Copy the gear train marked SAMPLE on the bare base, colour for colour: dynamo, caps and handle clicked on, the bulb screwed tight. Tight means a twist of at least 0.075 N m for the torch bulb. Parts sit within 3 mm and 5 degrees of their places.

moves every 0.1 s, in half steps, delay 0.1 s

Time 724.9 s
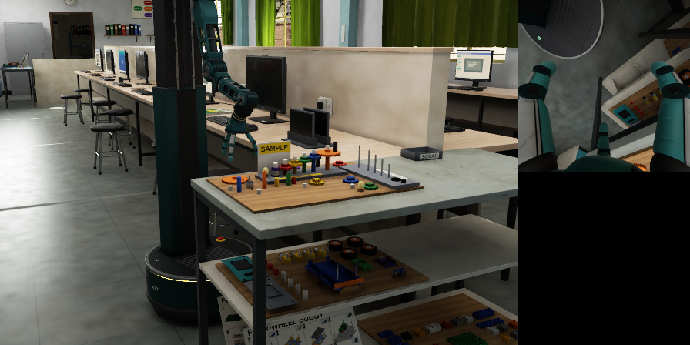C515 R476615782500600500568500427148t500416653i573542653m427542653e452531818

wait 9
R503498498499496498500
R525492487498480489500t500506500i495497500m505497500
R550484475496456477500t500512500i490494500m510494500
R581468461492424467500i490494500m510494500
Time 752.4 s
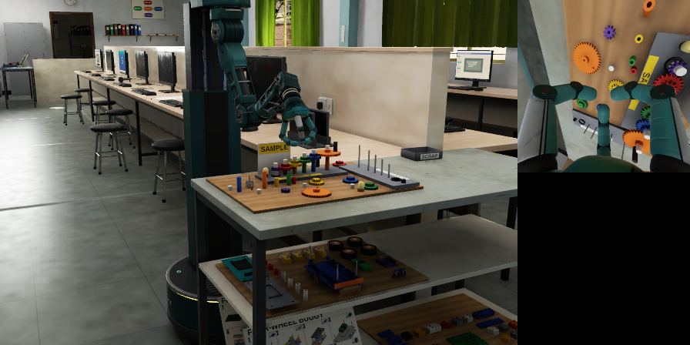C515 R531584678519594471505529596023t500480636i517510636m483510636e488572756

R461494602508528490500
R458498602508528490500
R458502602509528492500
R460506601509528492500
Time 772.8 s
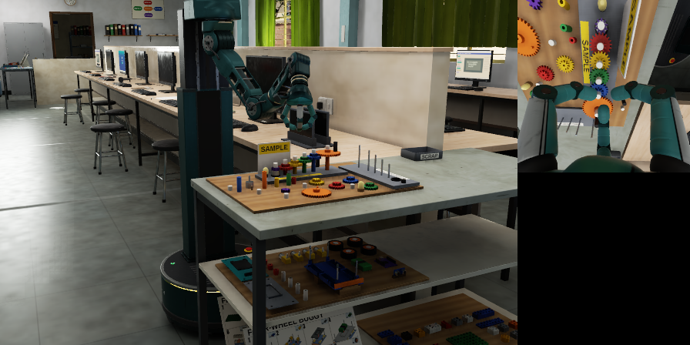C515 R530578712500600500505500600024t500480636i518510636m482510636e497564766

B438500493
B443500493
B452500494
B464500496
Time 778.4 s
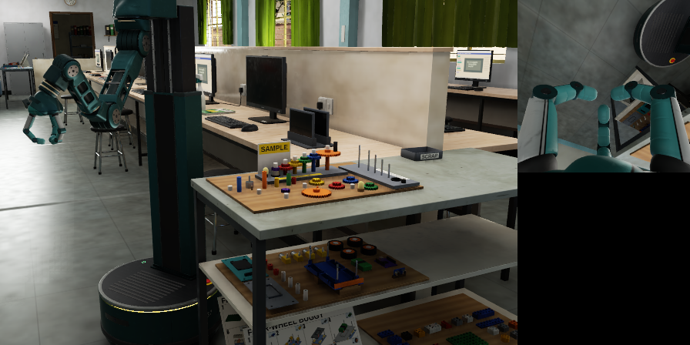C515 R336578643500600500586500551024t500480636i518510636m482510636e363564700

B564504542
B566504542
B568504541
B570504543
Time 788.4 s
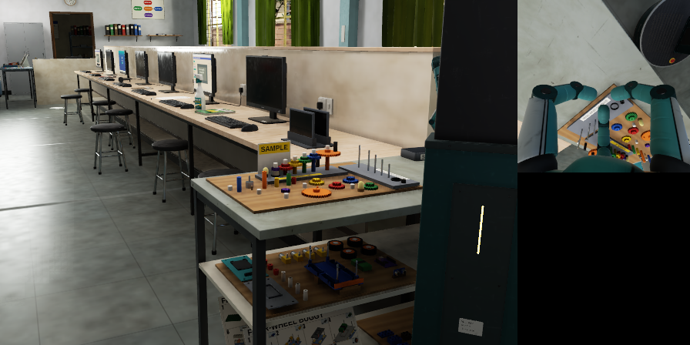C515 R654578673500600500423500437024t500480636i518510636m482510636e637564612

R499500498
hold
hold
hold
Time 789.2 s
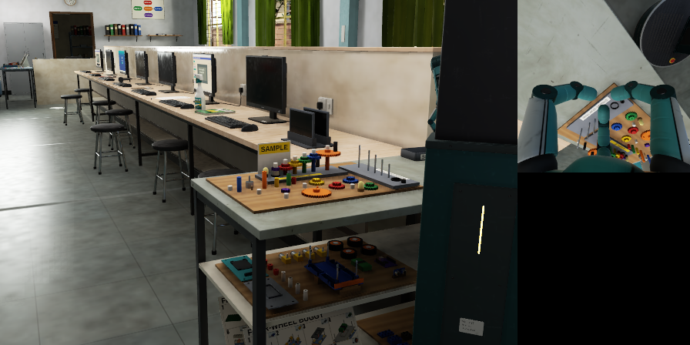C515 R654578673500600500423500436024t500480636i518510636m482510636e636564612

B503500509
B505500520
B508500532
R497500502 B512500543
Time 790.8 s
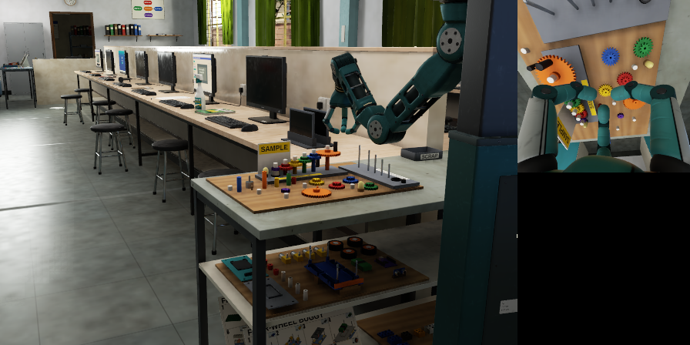C515 R562578687500600500480500402024t500480636i518510636m482510636e587564629

R501500502 B514501553
B511501544
B508501533
R503498498 B505501521
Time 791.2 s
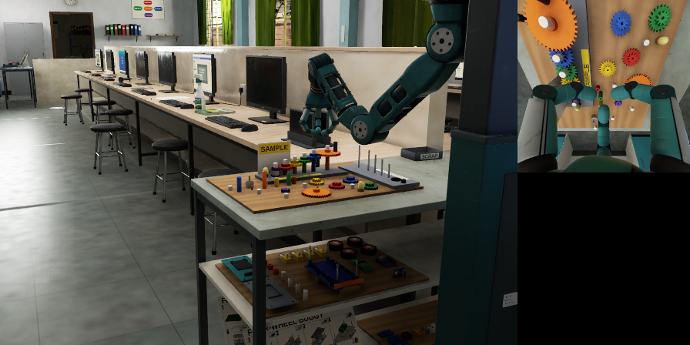C515 R545578683500600500492500400024t500480636i518510636m482510636e577564628

B502501510
R503500501
R503500501
hold
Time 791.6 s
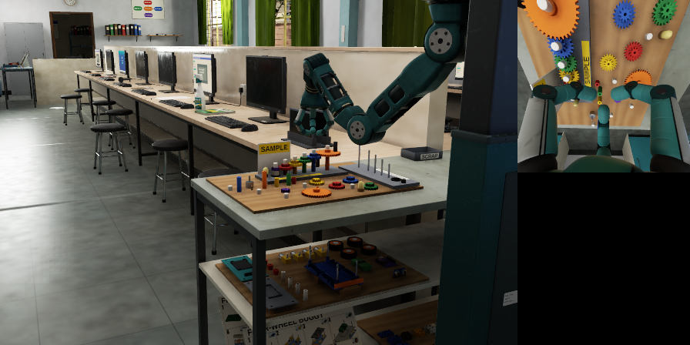C515 R543578682500600500494500400024t500480636i518510636m482510636e576564628

R500500500
hold
hold
hold
R488510496500492500500 B500500500
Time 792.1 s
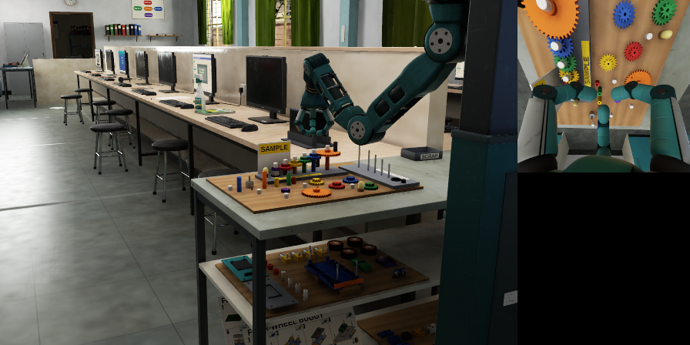C515 R543578682500600500494500400024t500480636i518510636m482510636e576564628

R474522492500484500500
R461542486500474500500
R454558486500468500500
R449568484500466500500
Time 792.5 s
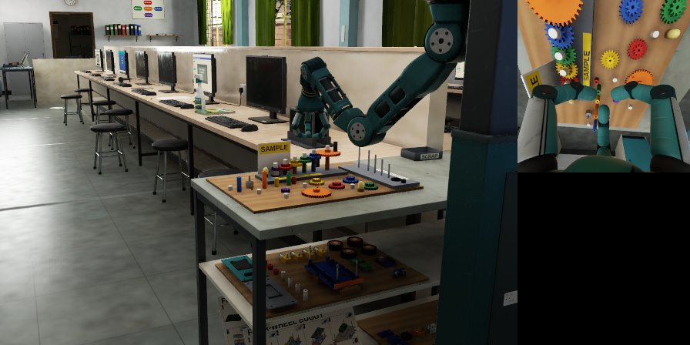C515 R537584680500600500507500400024t500480636i518510636m482510636e576566625

R449570484500466500500
R448574482501466502500
R451574485501468502500
R465566488501476502500
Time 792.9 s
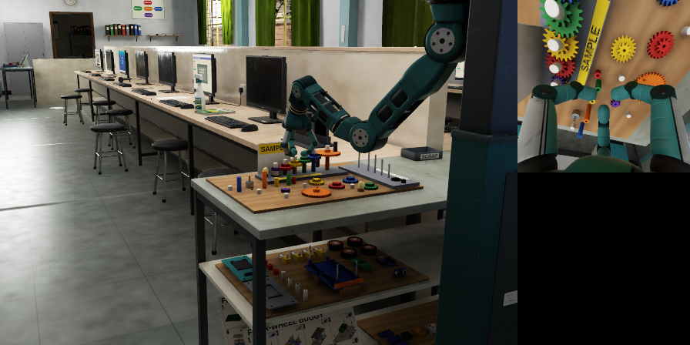C515 R527599677501600500531499405024t500480636i518510636m482510636e576569620

R479550492501486502500
R491528496501494502500
R497510499
hold
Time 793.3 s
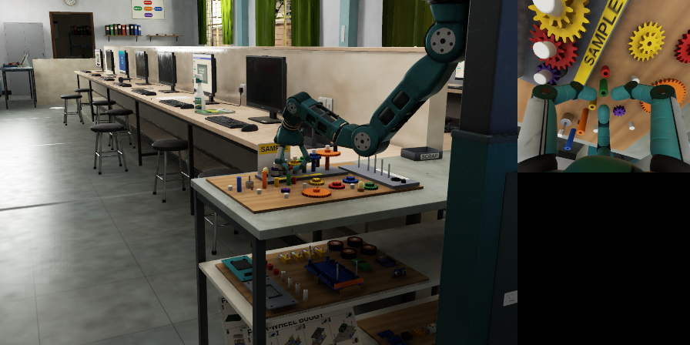C515 R522607676500600500540500408024t500480636i518510636m482510636e577570618

hold
R500518500
R500534500t500503500i498499500m502499500
R502532499t500505500i496498500m504498500
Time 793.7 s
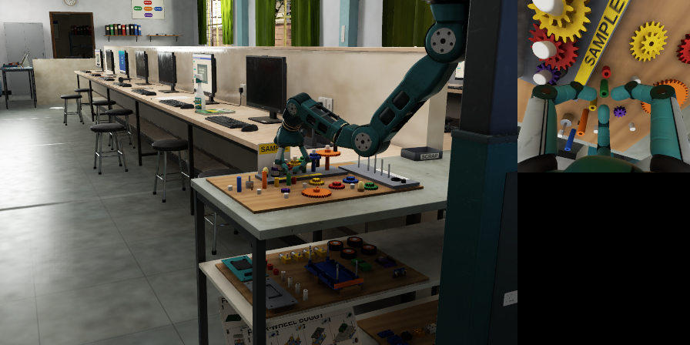C515 R523610676500600500540500408024t500480636i518510636m482510636e578571618

R500518500t500505500
R500508500t500504500i496498500m504498500
Rt500504500i496498500m504498500
Ri496498500m504498500
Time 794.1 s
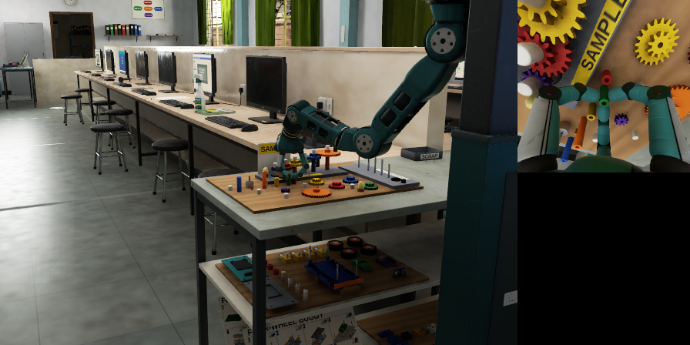C515 R522613676500600500540500408014t500486636i514508636m486508636e578571617

R500496500t500501499i498499498m502499498
R500484500t500503497i494496495m506496495
R501466502t500506494i490494491m510494491
R501448502
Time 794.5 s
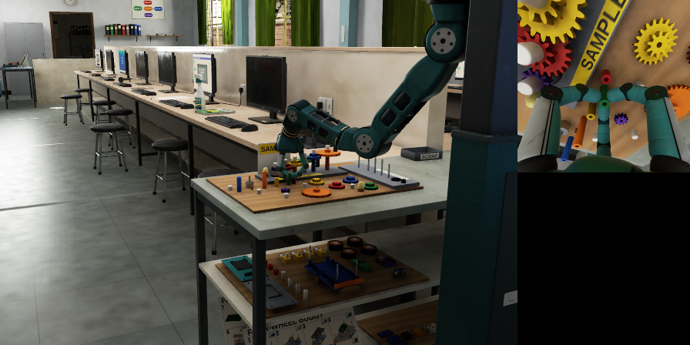C515 R522611676500600500540500408010t500487636i512507635m488507635e578571618

R507440503i491495493m509495493
R533450513500506500500t500505497i491495494m509495494
R565466524500514500500
R591476532500520500500
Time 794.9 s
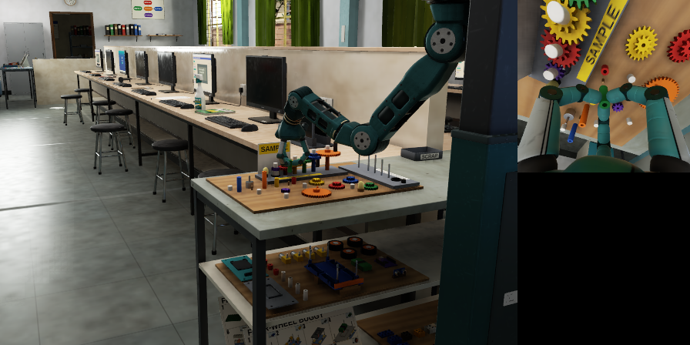C515 R527601677500600501537501407010t500488635i512507635m488507635e579571620

R600478535500522500500
R605480535499524498500
R604482538499524498500
R604484538499524498500
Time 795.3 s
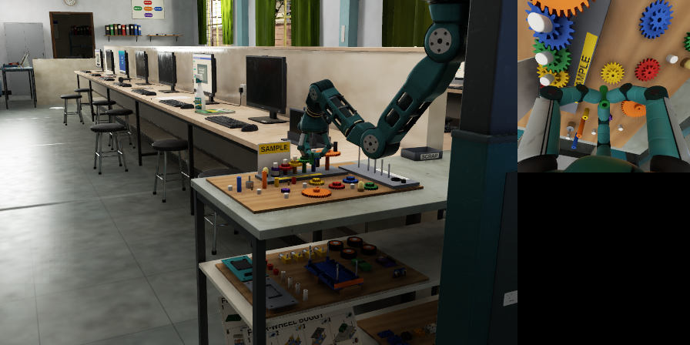C515 R548596684499600500522501402009t500488635i512507635m489507635e588573623

R604484538499524498500
R603484536499524498500
R604484538500524500500
R606486537500524500500
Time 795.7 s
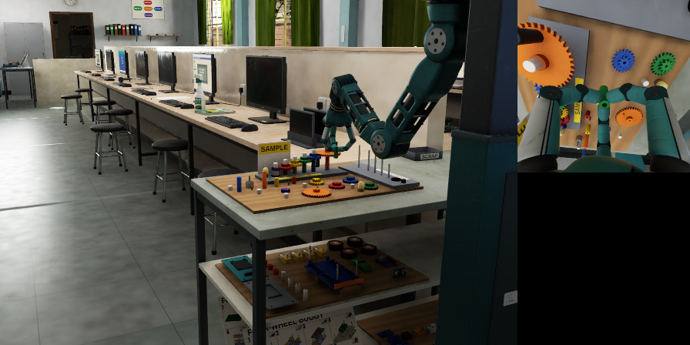C515 R569593692500600500505500400009t500488635i512507635m489507635e596574627

R606486537501524497500
R603488536501522497500
R599490537500522500500
R583500530500518500500
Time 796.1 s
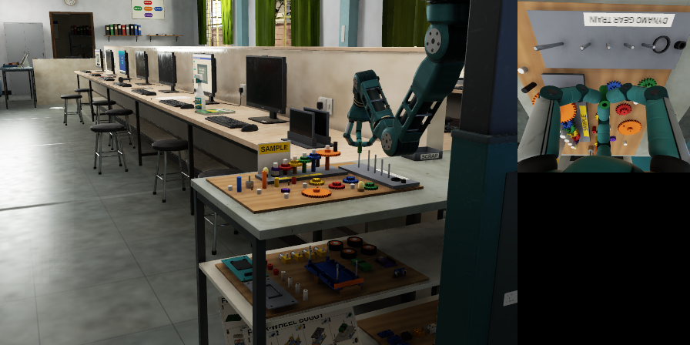C515 R591590699500600500488500401009t500488635i512507635m488507635e604573632

R556510520500514500500
R528510509
R509504504
R500500500501500497500
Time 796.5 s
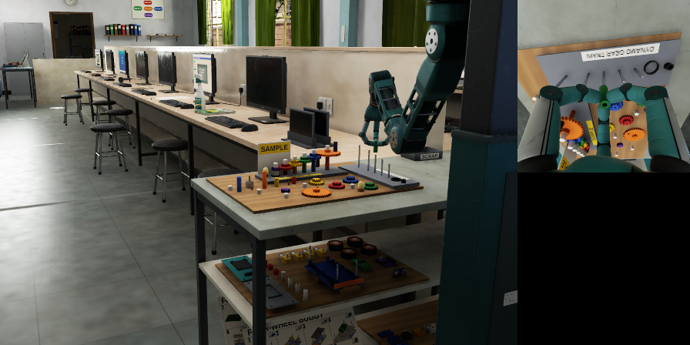C515 R601592703499600500480500402010t500488635i512507635m488507635e608572633

hold
hold
hold
R501504502494500501500
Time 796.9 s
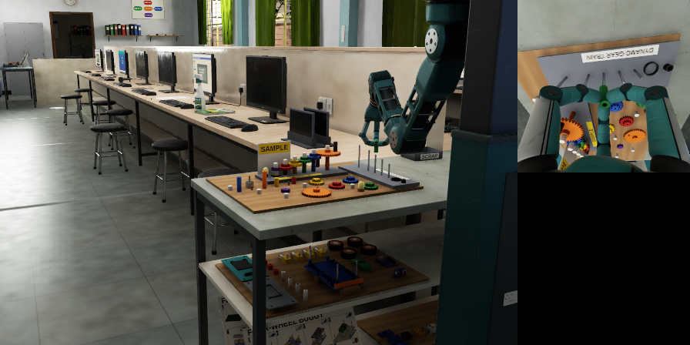C515 R601592703500600500480500402010t500488635i512507635m488507635e607572633

R499510503488500503500
R499512503
R500512500
R501512497
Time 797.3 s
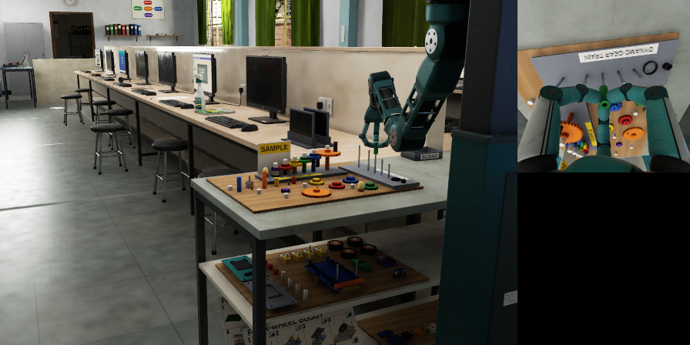C515 R601594703499600494480494402010t500488635i512507635m488507635e608571634

R499512498
R500510500
hold
hold
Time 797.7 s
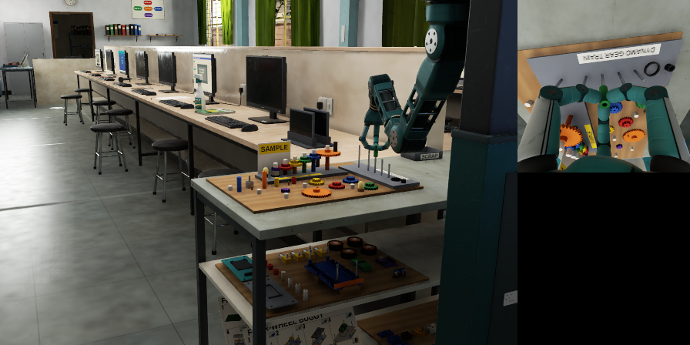C515 R601596703499600494480494402010t500488635i512507635m488507635e608572634

hold
R500528500
R500556500
R500570500
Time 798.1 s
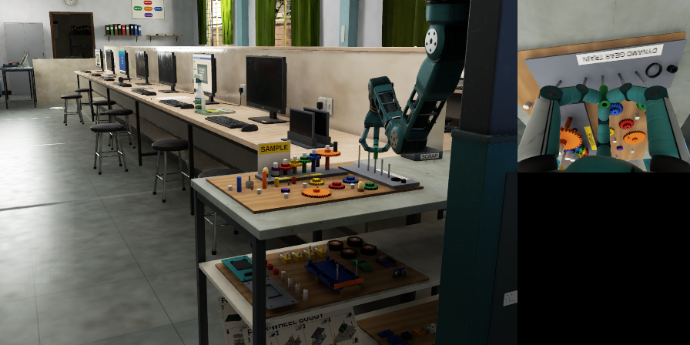C515 R601601703499600494480494402010t500488635i512507635m488507635e608573631

R500564500t500504498i493496495m507496495
R500544500t500501499i497498498m503498498
R500520500t500499500i501500500m499500500
Rt500498500i501501500
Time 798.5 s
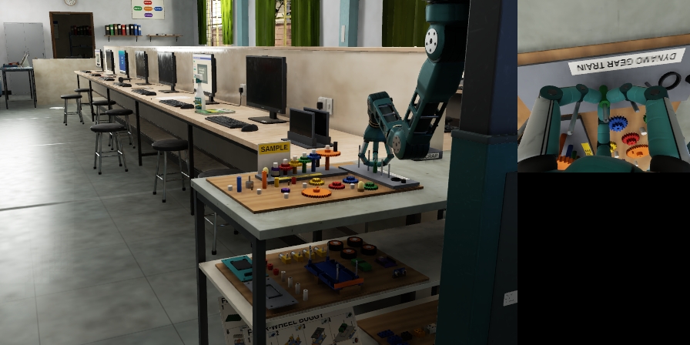C515 R601610703499600494480494402011t500487635i512507636m488507636e609576628

Rt500498500i502501500m498501500
R500502500498500501500t500497500i502501500m498501500
Rt500497500i503502500m496502500
Rt500497500
R500494500t500497500
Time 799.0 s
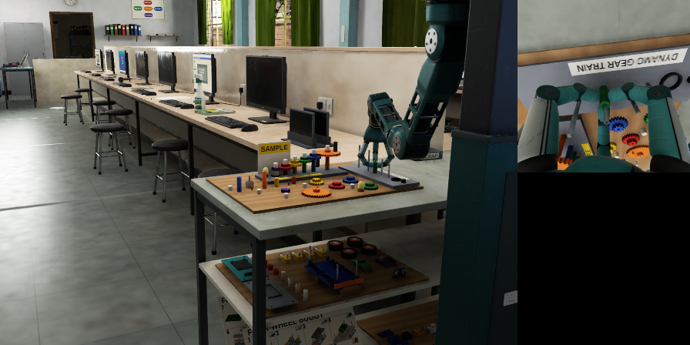C515 R601611703498600494480494402018t500483635i515509636m485509636e609575628

R500470500t500498501i501501501
R500446500m499500501
R500426500t500499501
R493424497
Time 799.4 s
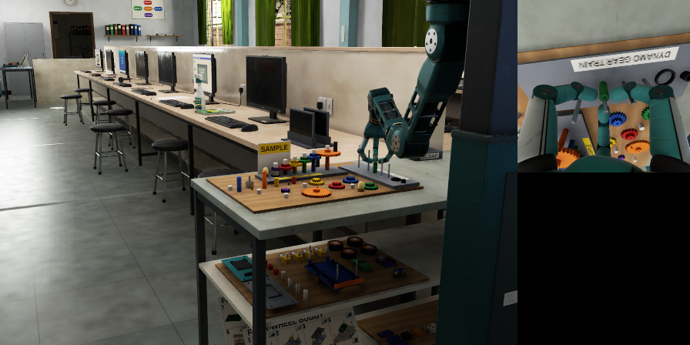C515 R601603703498600494480494402022t500481636i517510636m483510636e608573631

R466442490502506499500
R437470480502510499500
R414490472501514497500
R403502470501516497500
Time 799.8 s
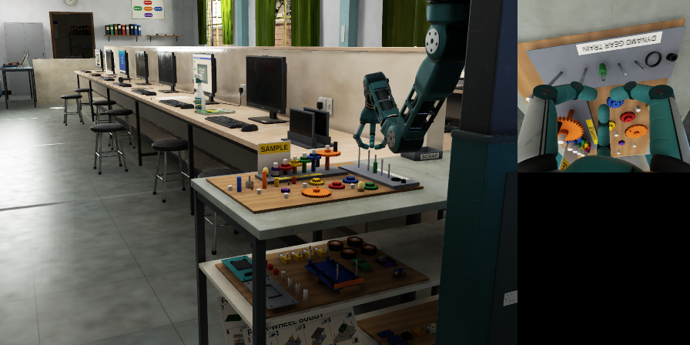C515 R593593700499600495476495403022t500480636i517510637m483510637e602572633

R397510468502516499500
R398514466502516499500
R398516466502516499500
R397518468502516499500
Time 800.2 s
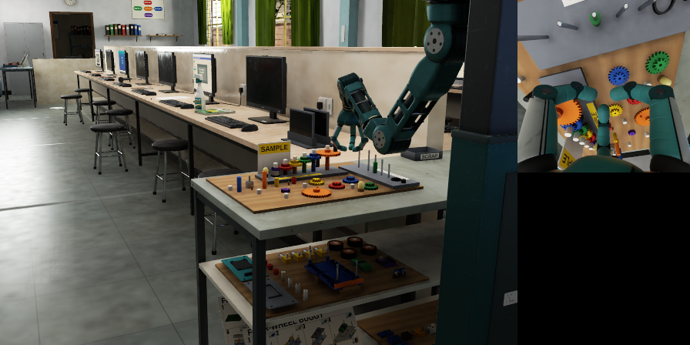C515 R572595694500600497464497407022t500480636i517510637m483510637e591571629

R397520468502516499500
R399520467503516501500
R401524466503516501500
R402526468503516501500
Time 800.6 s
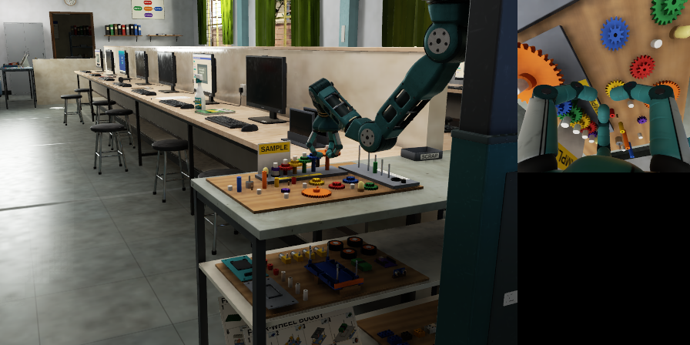C515 R550599687500600499454499411022t500480636i517510637m483510637e580568626

R403532470502516499500
R408536471502516499500
R434540479501512502500
R461538489501506502500
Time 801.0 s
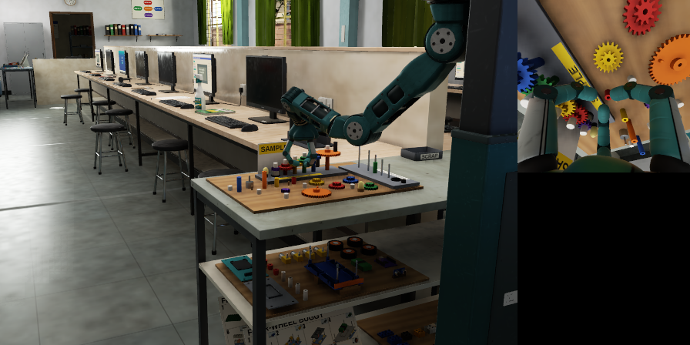C515 R531606681501600500444500417022t500480636i517510637m483510637e569562624

R483526494
hold
hold
hold
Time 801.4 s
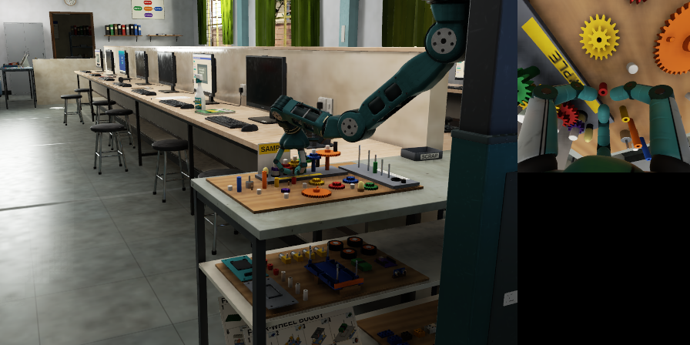C515 R528611680500600500443500418022t500480636i517510637m483510637e568561624

R503506501
R503512501
R502516499
R500518500
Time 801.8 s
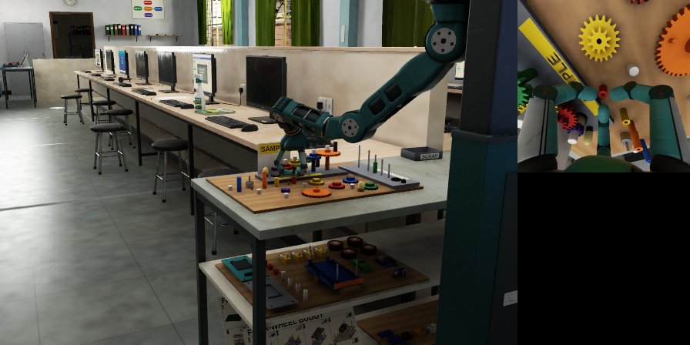C515 R528613680500600500443500418022t500480636i517510637m483510637e568561624

R500518500
R500516500t500503500i498499500m503499500
R500512500t500505500i496497500m504497500
R500508500
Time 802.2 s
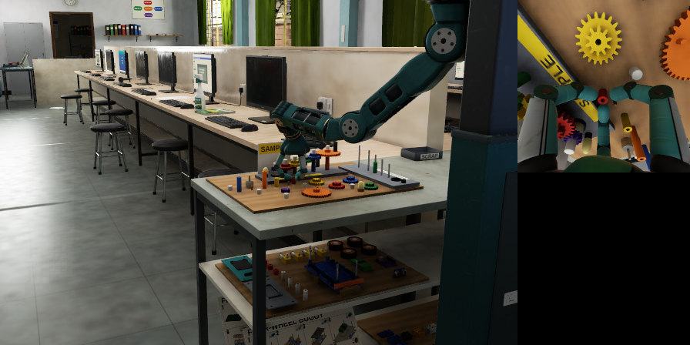C515 R528616680500600500443500418018t500483636i515509637m485509637e569561624

R500504500t500504500i496497500m505497500
Rt500504500i496498500
Rt500501499i497498498m504498498
R502498499t500503497i494497495m506497495
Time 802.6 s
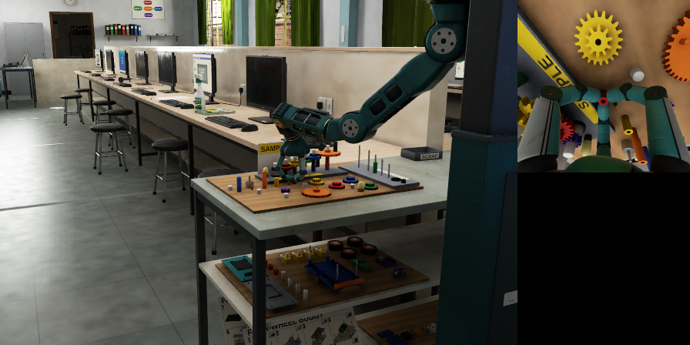C515 R528617680500600500443500418011t500486637i512507637m487507637e569562624

R505484501t500504496i493496494m508495493
R515466502m507496494
R544462504i495497496
R576470506500498500500
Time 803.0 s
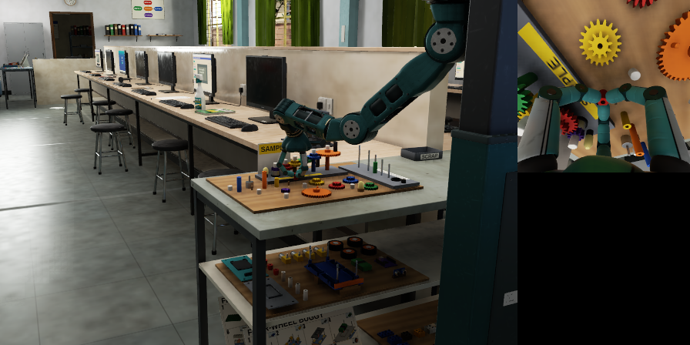C515 R532611680500600500443500418010t500487635i511506635m488507636e571564623

R597476507500496500500t500504497i494496495m508495494
R605476507t500505497i492496495
R606478506500496500500t500506496i491495494m510494493
R605480507499496498500
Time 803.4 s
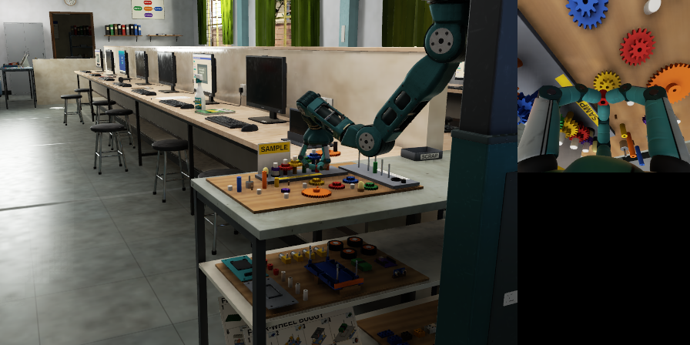C515 R553606682499600501445500417010t500487635i511506635m488507636e584573621

R605480507499496498500
R606480509
R607482508499496498500
R606482509t500505497i493496495m508495494
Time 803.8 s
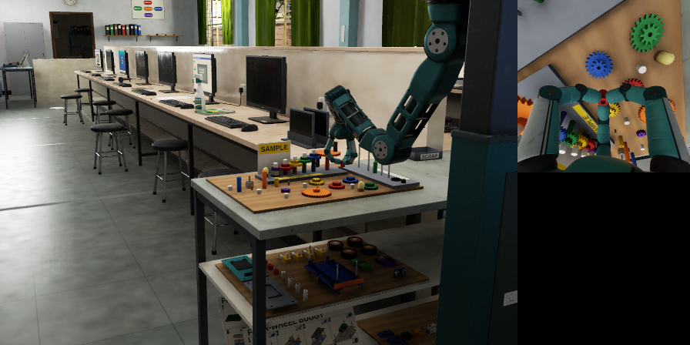C515 R574602683500600500447500415010t500487635i511506635m488507636e595578619

R605482507500496500500t500503498i495497497m506496495
R606484509m506496495
R607486508499496498500m506496495
R603488508m506496495
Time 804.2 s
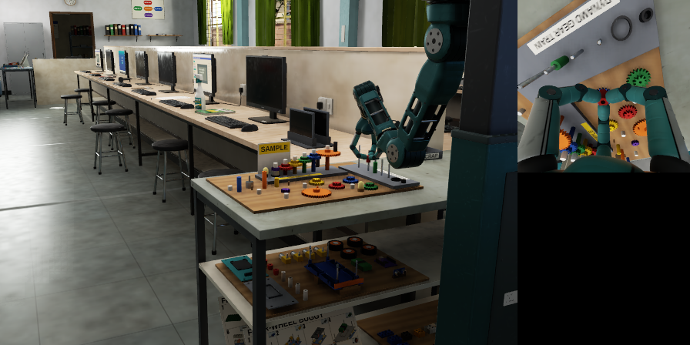C515 R596599685499600500449500414010t500486635i511506635m488507636e605580619

R581498507
R556508504502498499500
R527508502
R509504499
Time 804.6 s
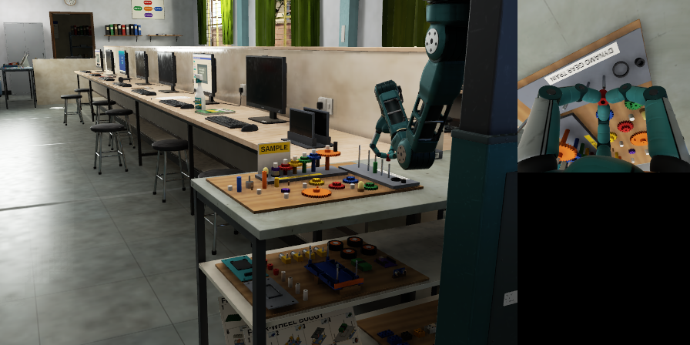C515 R609599686500600500450500413010t500486635i511506635m488507636e610581618

hold
hold
hold
R500504500498500501500
R499508498
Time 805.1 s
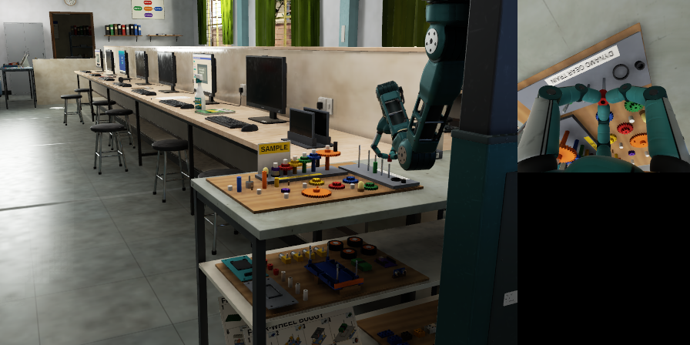C515 R609599685500600500450500413010t500486635i511506635m488507636e610581618

R499512498498500501500
R499512498
R500512500m506495495
R500512500
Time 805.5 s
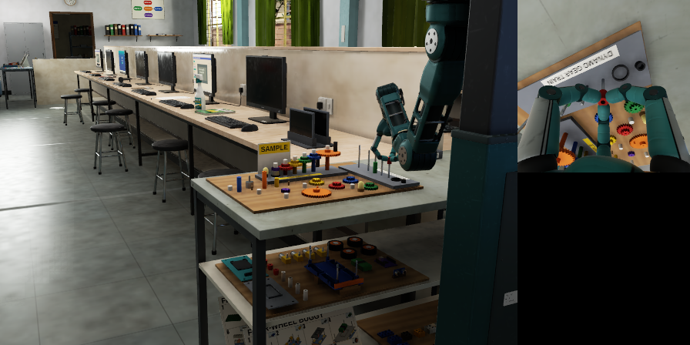C515 R609602685499600499450499413010t500486635i511506635m488507636e611582617

R502510499
Rt500504498m506495495
Rm506495495
R500500500i495496497m506495495
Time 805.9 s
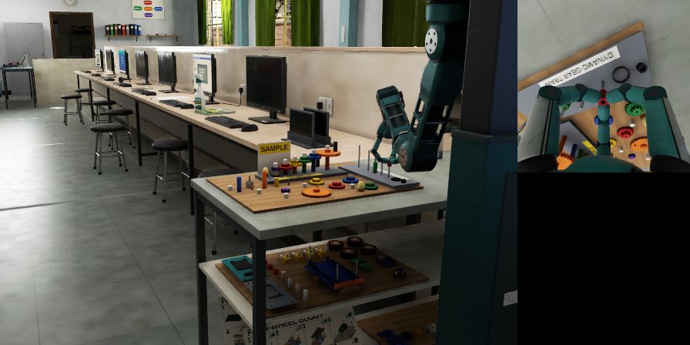C515 R609603685499600499450499413010t500486635i511506635m488507636e611582616

Ri495496497m506495495
R500510500i495496497m506495495
R500528500i495496497m506495495
R500542500i495496497m506495495
R500546500i495496497m506495495
R500540500t500502499i497498498m503497497
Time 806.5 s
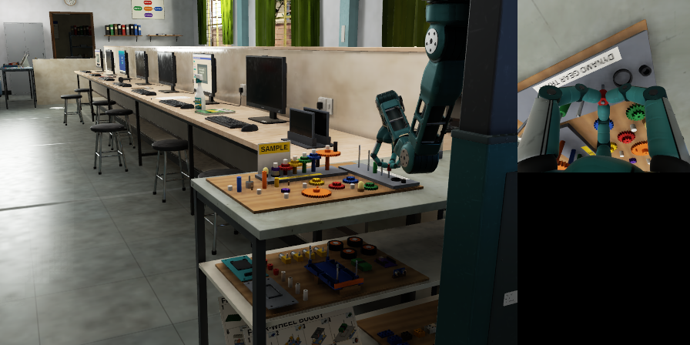C515 R609610685499600499450499413010t500486635i511506636m488507636e611583613

R500524500t500501500i499500500m501500500
R500508500t500499500i501500500m499500500
Rt500498500i501501500m499501500
Rt500497500i502501500m498501500
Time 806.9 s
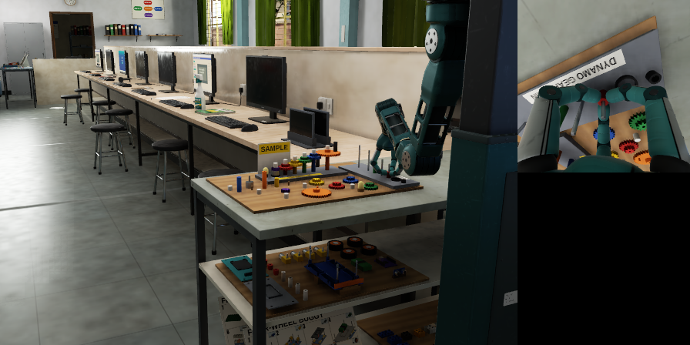C515 R609614685499600499450499413012t500486636i512507636m487507636e612584611

Rt500497500i503502500m498501500
Rt500496500i504502500m497502500
Ri504502500
hold
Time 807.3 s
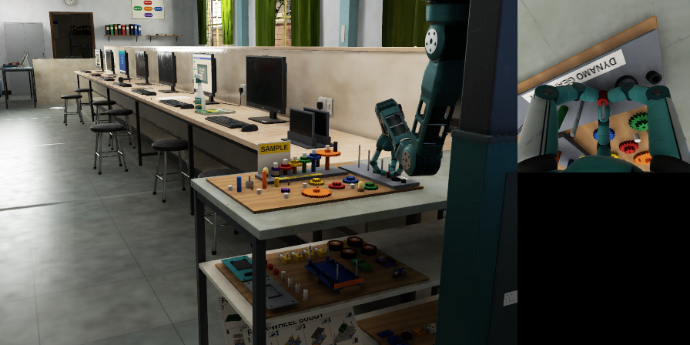C515 R609614685499600499450499413019t500482636i515509636m485509636e612584611

R500486500t500499501
R500460500
R498438501i501501501m499501501
R493430500m499501500
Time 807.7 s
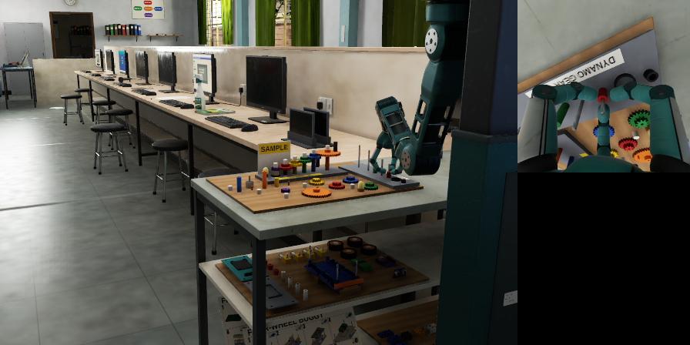C515 R609609685499600500450499413022t500480636i517510636m484510636e611583614

R474442495498494501500
R438466490498486501500
R409486484500478500500
R394496479500476500500
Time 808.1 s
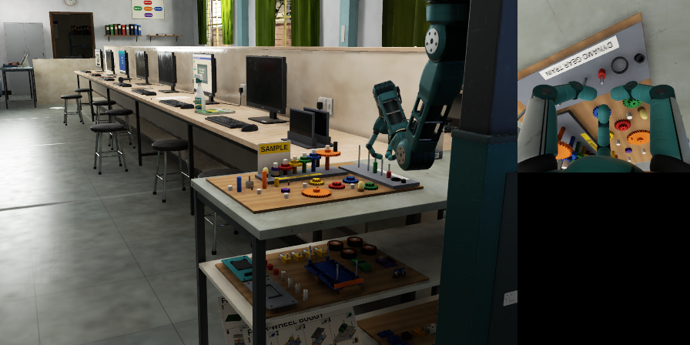C515 R601599684499600499456499410024t500480637i517510637m483510636e606581617

R389498478500474500500
R390498480500474500500
R391498481501474502500
R391500481499474503500
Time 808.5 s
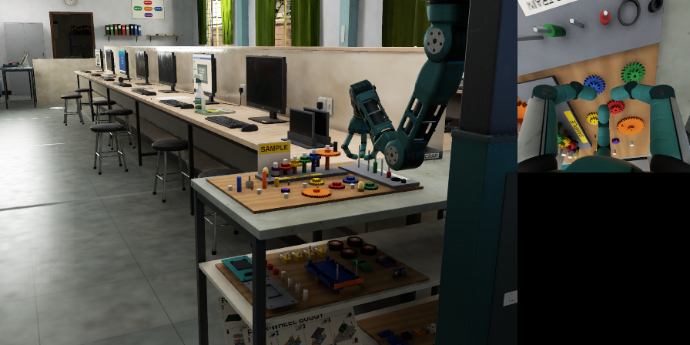C515 R578598680500600500473500404024t500480637i517510637m482510636e598580616

R390502480498474501500
R390500480500474500500
R390500480501474502500
R390502480501474502500
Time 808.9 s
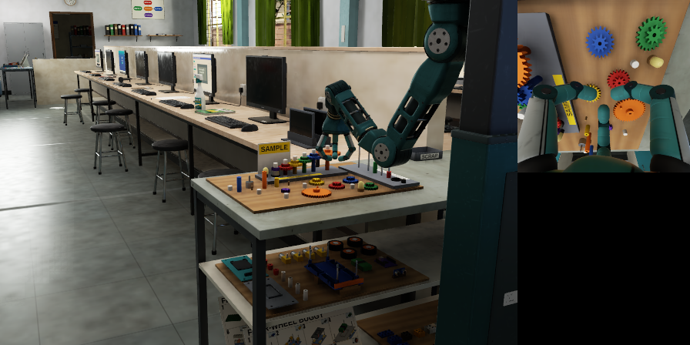C515 R555598676500600499492499400024t500480637i517510637m482510636e588577616

R390502480501474502500
R390502480501474502500
R390502480501474502500
R390504480500474500500
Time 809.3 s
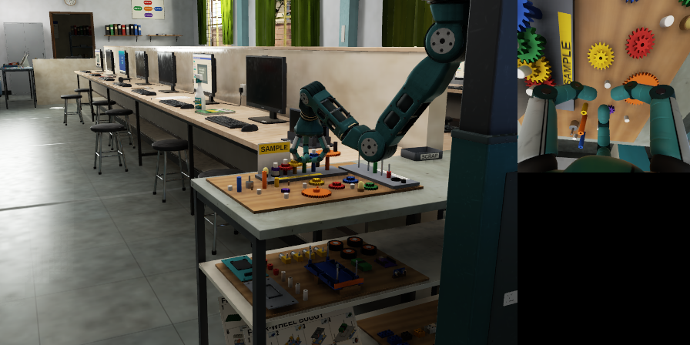C515 R532599672500600500511500401024t500480637i517510637m482510636e577571616

R391506481500474500500
R391506481501476502500
R404510483499478503500
R429516487499484503500
